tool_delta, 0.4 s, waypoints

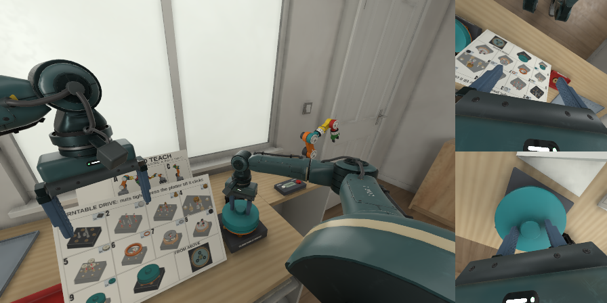R 49 464 500, 0 100 0, -92 0 39, 54. L -210 219 234, 0 100 0, -74 0 -68, 110. Base. Camera 575, 0 40 91, 100 0 0

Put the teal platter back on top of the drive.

R500500484500499500500 L500500500 B500500500
